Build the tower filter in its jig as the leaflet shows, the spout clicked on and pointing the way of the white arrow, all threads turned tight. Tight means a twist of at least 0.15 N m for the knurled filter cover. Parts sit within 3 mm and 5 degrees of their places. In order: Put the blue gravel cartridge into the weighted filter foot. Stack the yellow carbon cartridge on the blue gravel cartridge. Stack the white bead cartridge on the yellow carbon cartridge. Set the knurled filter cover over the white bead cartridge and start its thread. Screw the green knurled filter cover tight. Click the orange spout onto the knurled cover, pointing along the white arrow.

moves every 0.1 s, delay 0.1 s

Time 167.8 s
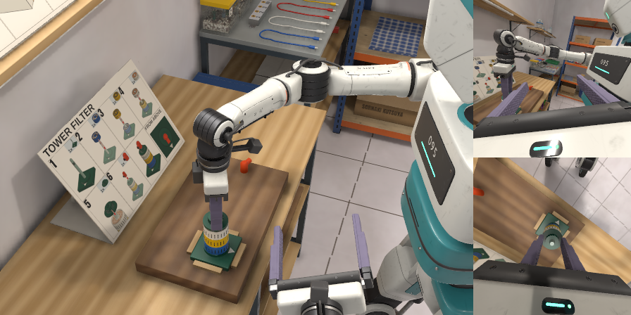C543 R486725442500600500520500402045e538668495 L533678400508507599595469495128e586720326

R500500500500470500500
R500500500500490500500
hold
R500500500500500500460
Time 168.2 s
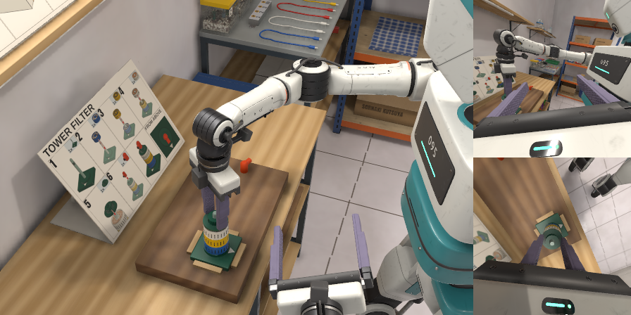C543 R486725442500600500554500416045e538667495 L533678400508507599595469495128e586720326

R500500500500500500460
R500500500500500500460
hold
hold
R500500500500500500490
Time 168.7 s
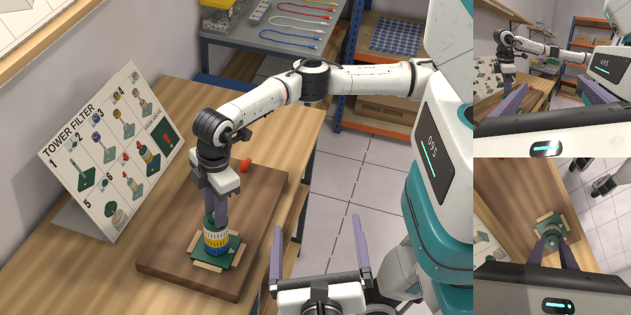C543 R486725442500600500554500416032e538667495 L533678400508507599595469495128e586720326

R500500500500500500490
R500500500500500500490
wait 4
R500501500500523500500
R500501500500546500500
R500501500500554500500
R500501500500554500500
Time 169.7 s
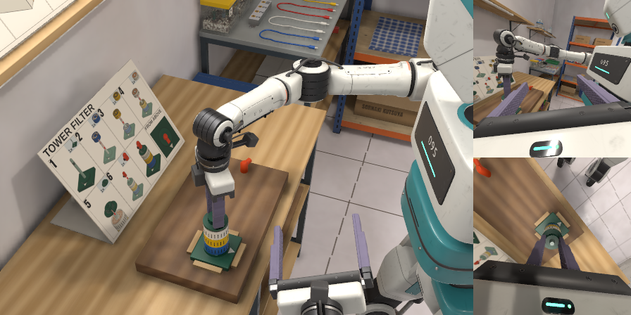C543 R486725442500600500512500401032e538667495 L533678400508507599595469495128e586720326

R500501500500554500500
R500502500500554500500e500506498 Le500500501
R500502500500554500500
R500501500500554500500
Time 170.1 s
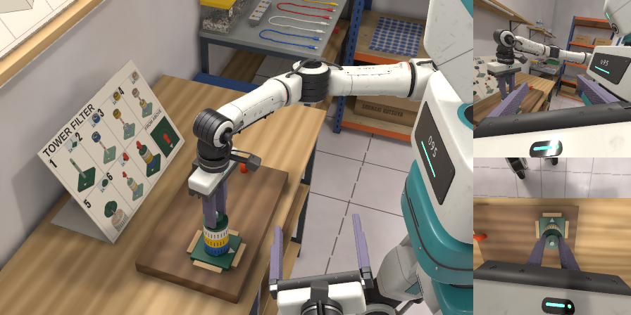C543 R486725442500600500435500424032e538669494 L533678400508507599595469495128e586720326

R500502500500554500500
R500502500500554500500
R500502500500554500500
R500502500500553500500
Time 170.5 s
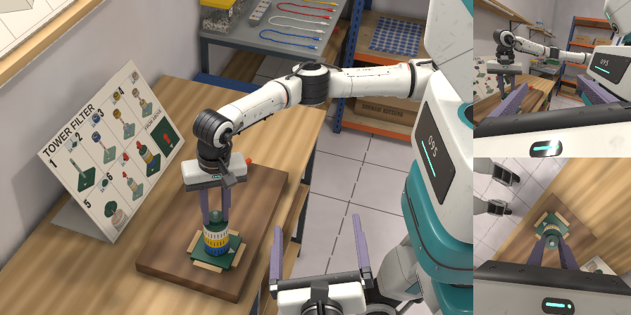C543 R486725442500600500400500496032e539669494 L533678400508507599595469495128e586720326

R500502500499553500500
R500501500499554500500
R500502500500554500500
R500502500500554500500e501507499
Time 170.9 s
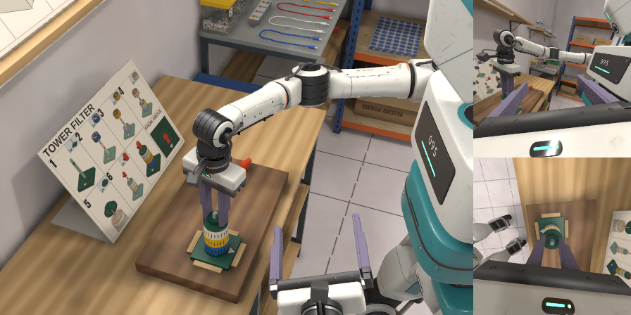C543 R486725442500600500429500571032e539670494 L533678400508507599595469495128e586720326

R500502500500554500500
R500502500500554500500
R500502500500554500500
R500501500500554500500
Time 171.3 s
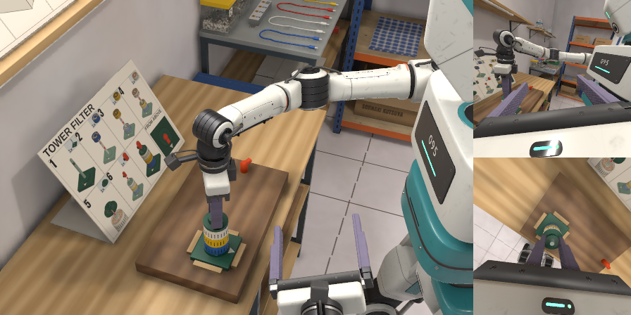C543 R486725442500600500504500600032e539672493 L533678400508507599595469495128e586720326

R500501500500554500500
R500501500500554500500
R500501500500554500500
R500502500500554500500
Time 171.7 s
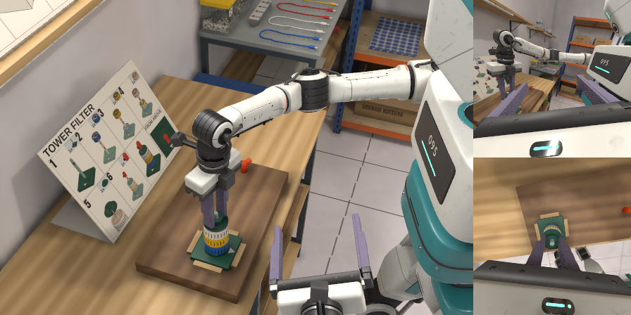C543 R486725442500600500577500564032e539673493 L533678400508507599595469495128e586720326

R500502500500554500500e501507498
R500501500500554500500
R500501500500554500500
R500501500500550500500
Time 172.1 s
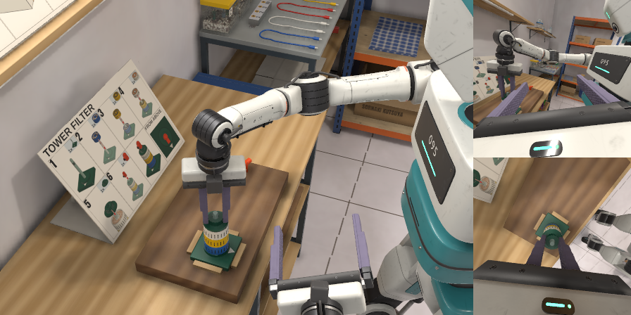C543 R486725442500600500600500497032e539675492 L533678400508507599595469495128e586720326

R500501500500531500500
hold
hold
hold
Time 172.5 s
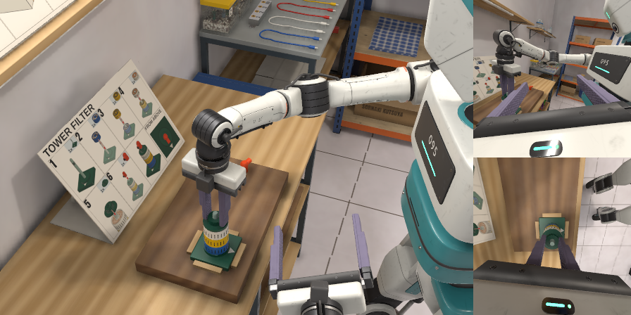C543 R486726442500600500587500451032e539676492 L533678400508507599595469495128e586720326

R500501500500500500512
R500500500500496500500
R500500500500477500500
R500500500500457501500
R500500500500448501500
